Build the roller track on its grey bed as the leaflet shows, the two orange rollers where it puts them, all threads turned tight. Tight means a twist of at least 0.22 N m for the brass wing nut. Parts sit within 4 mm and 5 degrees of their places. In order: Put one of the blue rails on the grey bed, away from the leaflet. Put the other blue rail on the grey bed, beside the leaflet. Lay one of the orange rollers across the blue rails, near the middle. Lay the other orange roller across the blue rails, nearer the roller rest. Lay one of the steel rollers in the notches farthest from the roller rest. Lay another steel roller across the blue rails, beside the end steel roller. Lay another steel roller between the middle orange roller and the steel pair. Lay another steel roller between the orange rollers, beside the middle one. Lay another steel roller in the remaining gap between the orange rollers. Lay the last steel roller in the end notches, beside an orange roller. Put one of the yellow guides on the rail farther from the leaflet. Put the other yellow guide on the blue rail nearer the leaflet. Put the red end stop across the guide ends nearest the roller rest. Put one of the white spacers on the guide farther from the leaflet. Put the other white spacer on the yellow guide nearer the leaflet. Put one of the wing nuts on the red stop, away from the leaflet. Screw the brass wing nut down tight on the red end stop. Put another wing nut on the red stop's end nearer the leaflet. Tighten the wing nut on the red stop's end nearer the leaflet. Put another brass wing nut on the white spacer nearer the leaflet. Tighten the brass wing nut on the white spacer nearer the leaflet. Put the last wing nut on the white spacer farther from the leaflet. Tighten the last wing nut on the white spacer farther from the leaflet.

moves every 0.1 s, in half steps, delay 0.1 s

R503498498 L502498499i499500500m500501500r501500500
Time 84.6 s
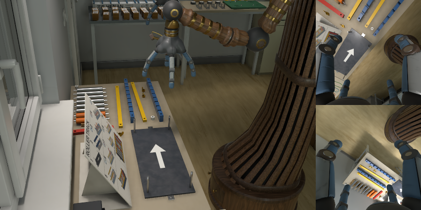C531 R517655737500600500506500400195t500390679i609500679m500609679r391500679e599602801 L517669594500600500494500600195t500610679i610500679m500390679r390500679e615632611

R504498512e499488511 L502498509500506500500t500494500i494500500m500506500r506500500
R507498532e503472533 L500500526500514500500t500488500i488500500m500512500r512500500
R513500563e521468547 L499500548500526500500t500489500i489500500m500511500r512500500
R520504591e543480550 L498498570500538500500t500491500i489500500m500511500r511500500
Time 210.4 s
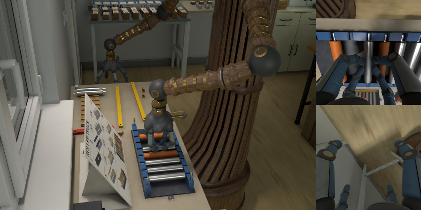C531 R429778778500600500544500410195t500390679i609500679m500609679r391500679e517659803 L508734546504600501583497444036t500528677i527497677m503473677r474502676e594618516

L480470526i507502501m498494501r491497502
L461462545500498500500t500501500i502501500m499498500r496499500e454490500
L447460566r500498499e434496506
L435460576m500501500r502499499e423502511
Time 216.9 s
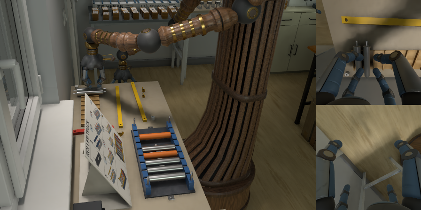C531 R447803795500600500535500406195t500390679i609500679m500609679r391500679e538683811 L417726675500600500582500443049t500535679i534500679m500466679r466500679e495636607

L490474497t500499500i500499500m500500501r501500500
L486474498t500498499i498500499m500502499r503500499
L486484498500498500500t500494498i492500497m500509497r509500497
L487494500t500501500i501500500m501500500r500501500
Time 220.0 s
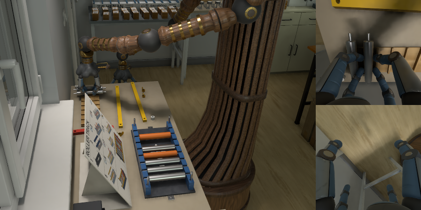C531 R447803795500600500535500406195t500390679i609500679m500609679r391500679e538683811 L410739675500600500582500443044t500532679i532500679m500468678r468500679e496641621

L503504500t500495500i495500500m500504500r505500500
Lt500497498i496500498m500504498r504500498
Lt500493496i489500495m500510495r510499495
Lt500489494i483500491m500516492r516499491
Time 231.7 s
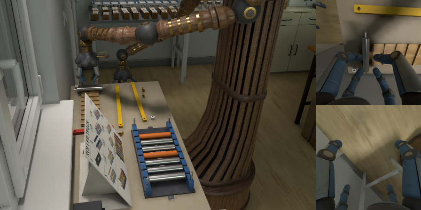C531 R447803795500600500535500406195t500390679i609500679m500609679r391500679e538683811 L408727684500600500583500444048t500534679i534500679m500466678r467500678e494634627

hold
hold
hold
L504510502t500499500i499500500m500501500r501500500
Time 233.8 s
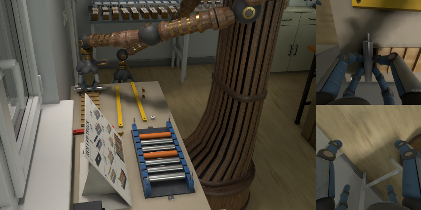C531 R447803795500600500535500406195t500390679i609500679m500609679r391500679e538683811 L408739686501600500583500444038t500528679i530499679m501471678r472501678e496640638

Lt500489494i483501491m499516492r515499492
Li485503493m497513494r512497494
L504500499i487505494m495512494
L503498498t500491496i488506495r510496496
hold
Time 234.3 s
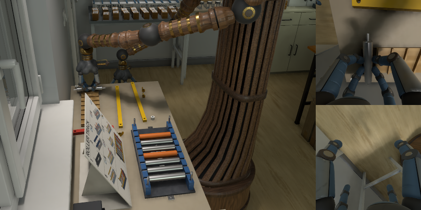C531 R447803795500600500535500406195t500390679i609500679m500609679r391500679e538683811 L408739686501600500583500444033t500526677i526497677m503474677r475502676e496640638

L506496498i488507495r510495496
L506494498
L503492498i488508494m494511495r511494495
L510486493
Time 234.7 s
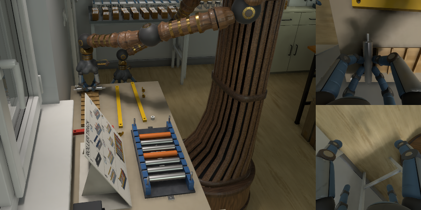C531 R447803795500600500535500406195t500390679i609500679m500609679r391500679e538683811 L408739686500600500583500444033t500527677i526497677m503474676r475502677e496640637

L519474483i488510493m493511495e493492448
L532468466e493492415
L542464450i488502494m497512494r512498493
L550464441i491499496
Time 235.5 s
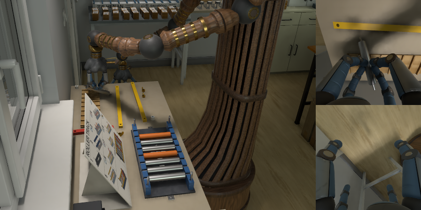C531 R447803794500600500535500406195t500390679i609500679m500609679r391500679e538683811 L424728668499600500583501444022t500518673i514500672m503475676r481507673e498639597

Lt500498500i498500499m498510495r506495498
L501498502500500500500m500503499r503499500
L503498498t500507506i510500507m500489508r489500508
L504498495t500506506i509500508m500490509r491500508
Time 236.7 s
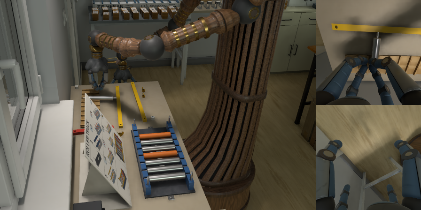C531 R447803795500600500535500406195t500390679i609500679m500609679r391500679e538683811 L425727667499600500583501444008t500513679i514500679m500485679r487500680e499639594

Lt500495500i494500500m500506500r506500500
Lt500497499i498500499m500502499r502500499
L505488496t500506499i505500499m500495499r494500498
L505474494t500514500i511500498m500489498r488500498
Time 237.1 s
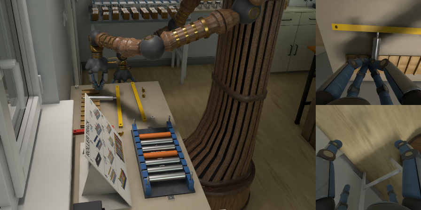C531 R447803795500600500535500406195t500390679i609500679m500609679r391500679e538683811 L425727667500600500583501444005t500511680i513500680m500487680r488500681e499639594

L505470491500502503500t500516500i516500499m500484499r484500499
L508476491499504506500t500517499i518500500m500482500r481500500
L506484495499506508500t500512499i515500501m500485501r485500501
L501488502499506508500r491500500
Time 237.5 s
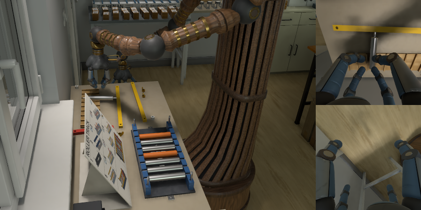C531 R447803795500600500535500406195t500390679i609500679m500609679r391500679e538683811 L426721666495600500581504441045t500533679i532500679m500468679r468500679e499637589

L507500492498504507500i504500500
L516514475498504507500t500501500
L517522469499504506500
L510524477500504503500e507508487
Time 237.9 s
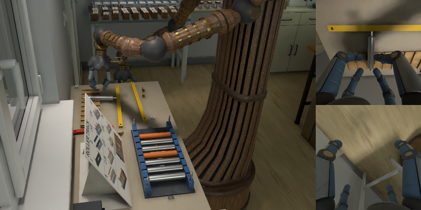C531 R447803795500600500535500406195t500390679i609500679m500609679r391500679e538683811 L427724662491600499579507439052t500535679i535500679m500464679r465500679e502639584

L504518489
L502508496
hold
hold
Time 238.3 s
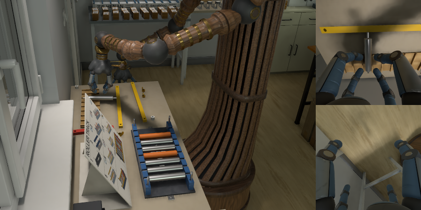C531 R447803795500600500535500406195t500390679i609500679m500609679r391500679e538683811 L428727661490600498578507438052t500536679i535500679m500464679r464500679e502639584

hold
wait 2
L500498500
hold
hold
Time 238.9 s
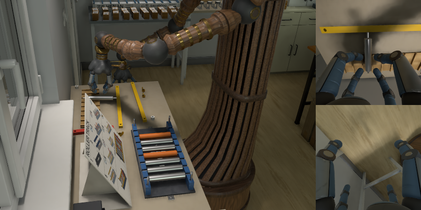C531 R447803795500600500535500406195t500390679i609500679m500609679r391500679e538683811 L428727661490600498578507438052t500536679i535500679m500464679r464500679e502639584

L500520497
L498540497501498502500
L497546500
L497538500
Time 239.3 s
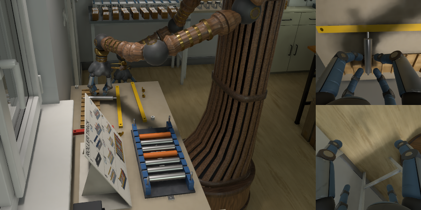C531 R447803795500600500535500406195t500390679i609500679m500609679r391500679e538683811 L427732660490600499579507439052t500536679i535500679m500464679r464500679e503643586

L499532498
L502524499e499506511
L503512498
hold
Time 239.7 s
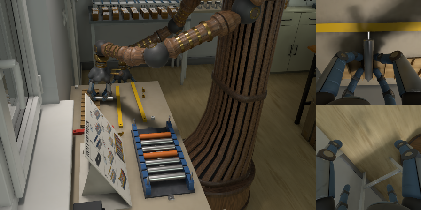C531 R447803795500600500535500406195t500390679i609500679m500609679r391500679e538683811 L426739661490599499579507439052t500536679i536500679m500464679r464500679e503645587

L502498499
hold
Lt500497500i498500500m500504499r502500500
Lt500495500i495500500m500506499r504500500
Lt500495500m500506500r504500500
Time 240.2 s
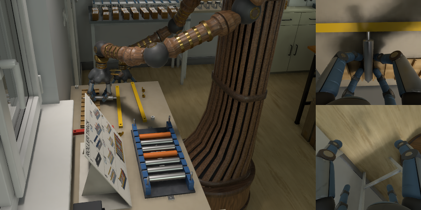C531 R447803795500600500535500406195t500390679i609500679m500609679r391500679e538683811 L426739660490599499579507439049t500534679i535500679m500466679r465500679e503645587

Lt500495500i495500500m500505500r504500500
Lt500500499i500501500m500505500r504500500
Lt500501500i501501500m500501500r505500500
Lt500495498i493501497m499506497r505500498
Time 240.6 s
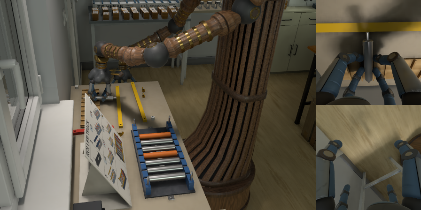C531 R447803795500600500535500406195t500390679i609500679m500609679r391500679e538683811 L426739660490599499579507439041t500531679i532499679m501470679r469500679e503645587

Lt500489496i485500494m499512494r511500494
Lt500486494i480500491m499517491r516500491
Li482502492m499515493r514498493
Li485505493m497513494r511496495
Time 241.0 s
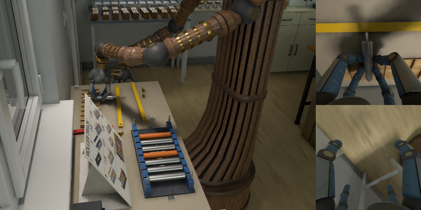C531 R447803795500600500535500406195t500390679i609500679m500609679r391500679e538683811 L426739661490599499579507439033t500528678i528497678m502475677r474502677e503645587

Li488507494m496512495
Li488508494r510494496
L504496499
L505492496i488510494m495511494r510493495
L511478489
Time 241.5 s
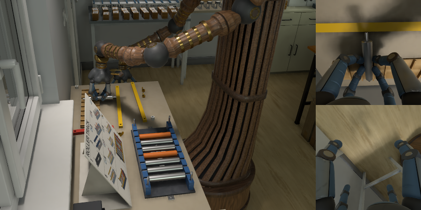C531 R447803795500600500535500406195t500390679i609500679m500609679r391500679e538683811 L426739661490599499579507439032t500527678i526496677m503476677r475503677e503645587

L524462479i488511494r510492495
L542450460500500497500
L556448439500498497500i487512494m494511495r509491495e527482426
L565454427500498497500e537484416
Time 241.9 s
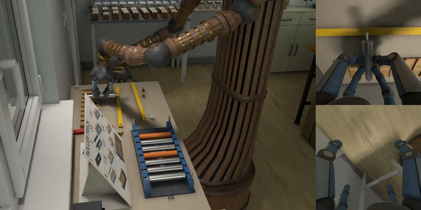C531 R447803795500600500535500406195t500390679i609500679m500609679r391500679e538683811 L432731654490600499579507439032t500527678i526497677m503476677r475503676e508641574

L571464422501498494500m493511495r509490495e544488416
L575470420e551490418
L575472420e555490420
L575474420499498496500i487512493m491511494r509489495e560492424
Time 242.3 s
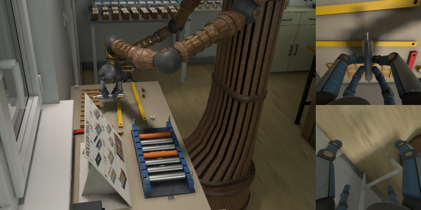C531 R447803795500600500535500406195t500390679i609500679m500609679r391500679e538683811 L448723638492600499580506440032t500527678i526497677m503476677r475503676e519639554

L575476420501498494500e562490427
L573476418e566486429
L575476417499498496500e572488432
L576476419499498496500e574482435
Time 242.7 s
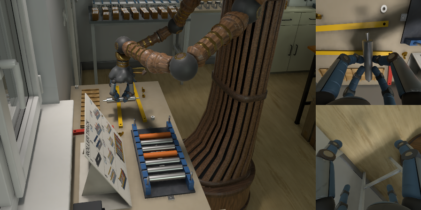C531 R447803795500600500535500406195t500390679i609500679m500609679r391500679e538683811 L461719623493600500580505441032t500527678i526497677m503476677r475503676e531637542

L576478419501498494500e580478436
L575480417t501489495m490511494r509488495
L573484418499500496500
L575490417499498496500
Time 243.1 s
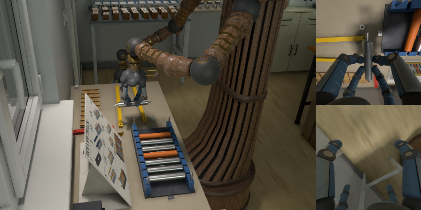C531 R447803795500600500535500406195t500390679i609500679m500609679r391500679e537683811 L477714605495600500581504442032t500527678i526497677m503475677r475503676e550634528

L575500417499498496500t501490495m489512494e593482456
L568520425501498494500
L560540434
L547552449t501489495m488511494
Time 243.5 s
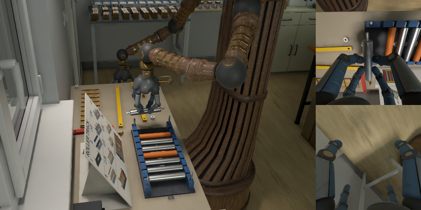C531 R447803795500600500535500406195t500390679i609500679m500609679r391500679e537683811 L493715588498600500582502443032t500527678i526497677m503475677r475502676e571631518

L532554466499498498500
L520546480
L511536489499500498500
L508520494t501489494m488512494r510488495
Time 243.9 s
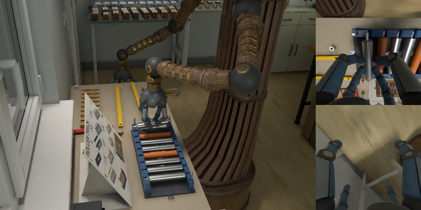C531 R447803794500600500535500406195t500390679i609500679m500609679r391500679e537683811 L500727580499600500582501443032t500527678i526497677m503475677r475503677e581636517

L503506498
L502500499
hold
L503498500
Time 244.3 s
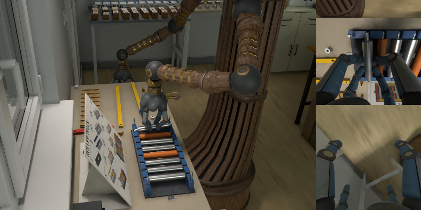C531 R447803795500600500535500406195t500390679i609500679m500609679r391500679e537683811 L501730579499600500582500443032t500527678i526497677m503475677r475502677e582637517

hold
L503500500t501489494
L503510500500502500500t501489494e496500501
L506522501500504500500t501489494e497504502
L504526499501504502500t501490495m488513493e498508504
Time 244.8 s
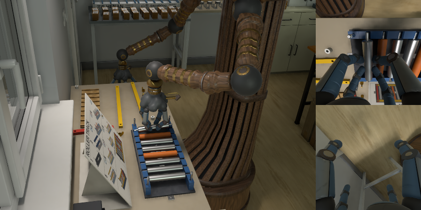C531 R447803795500600500535500406195t500390679i609500679m500609679r391500679e537683811 L501731579499600500582500443032t500526677i526497677m502475677r474502677e582637517

L503522500t501490495e498510504
L502512499498500501500t501490495r511489494e495508504
Lt500492496i487502493m498514492r512498493
hold
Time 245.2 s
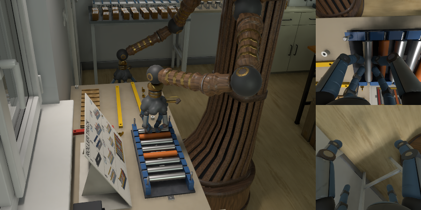C531 R447803795500600500535500406195t500390679i609500679m500609679r391500679e537683811 L501734580498600500581501441031t500525677i526497677m502475678r474502677e582638518

hold
Lt500494498i491503496m497510496r508498497
L503502500t500498499i497502499m498503499r502498500
Lt500501500i501501501m499499501r498499501
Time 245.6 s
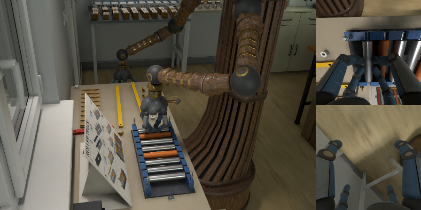C531 R447803794500600500535500406195t500390679i609500679m500609679r391500679e537683811 L501735579499600499581501441030t500525677i525495676m504476676r476504676e582639518

L503498500t500501500i502501501m499498501r497499501
L500484510t500502500i503501500m499497500r496499500
L497470525t500503500i503501500m499496500r496499500
L491462550t500503500i503501500
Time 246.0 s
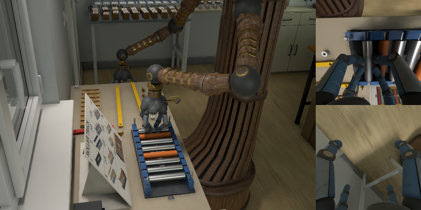C531 R447803794500600500535500406195t500390679i609500679m500609679r391500679e537683811 L501733580499600500581501441033t500527677i527496677m504474677r474503676e581638518

L483460573m499497500
L480462586502498499500t500503501i504502501m498496501r497499502
L480466591t500503501i504502501m498496501r496498502e418510531
L478480590500498500500t500503501i504502501m498496501r496498502e417514536
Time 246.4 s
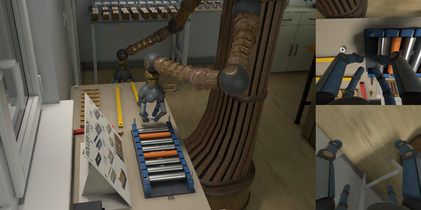C531 R447803795500600500535500406195t500390679i609500679m500609679r391500679e537683811 L497725594499600500581501442040t500530677i530497677m503470677r471502676e570639521

L477494588500496500500t500502501i502502501m498497501e419520542
L476502590t500502501r498499501
L476506594500498500500i501501501
L476508597
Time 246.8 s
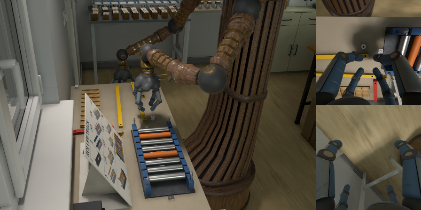C531 R447803795500600500535500406195t500390679i609500679m500609679r391500679e537683811 L492723614500600500583500444047t500533678i534500678m500466678r467500678e552643530

L476510597503498500500e426526565
L478510595e428522568
L478510593e432520570
L480510586
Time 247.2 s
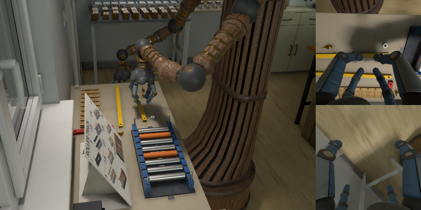C531 R447803795500600500535500406195t500390679i609500679m500609679r391500679e537683811 L486725636500600500583500445048t500534679i534500679m500466678r466500679e535649544

L483510576501498502500
L487508558
L491508545
L494510532
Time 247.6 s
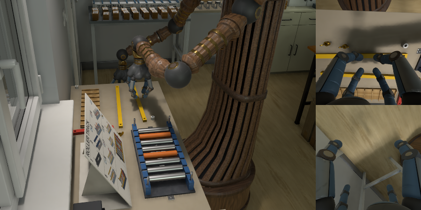C531 R447803795500600500535500406195t500390679i609500679m500609679r391500679e538683811 L482727652501600500584499446048t500534679i534500679m500466678r466500679e524653557

L495512524
L497510512
L501506502
L504502499
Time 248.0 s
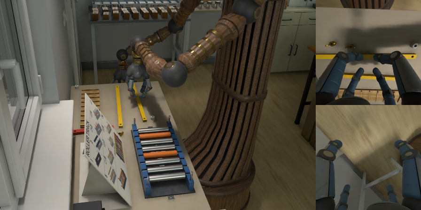C531 R447803795500600500535500406195t500390679i609500679m500609679r391500679e538683811 L480730658500600500584500446048t500534679i534500679m500466678r466500679e522655562

hold
hold
L502518499t500497500i497500500m500502500r502500500e498500504
L502538499t500498499i496500498m500503499r504500498
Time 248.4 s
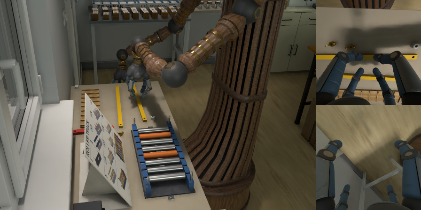C531 R447803795500600500535500406195t500390679i609500679m500609679r391500679e538683811 L480730658500600500584500446048t500534679i534500679m500466678r466500679e522655562

L502544499t500494497i490500496m500509496r509500496
L503542498t500499500i498500500m500501500r501500500
L503532498t500496499i494500498m500505498r505500498
L503524498t500493497i490500496m500509496r509500496
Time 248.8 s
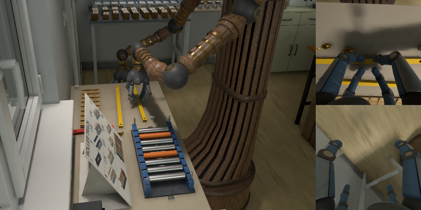C531 R447803795500600500535500406195t500390679i609500679m500609679r391500679e537683811 L480740658500600500584500446039t500530678i528500677m500471677r471500677e524659564

L503514500t500502501i503500502m500498502r497500502
Li507500503
Lt500506503i509499504m501492504r492501504
Li504499502m500496502r497500502
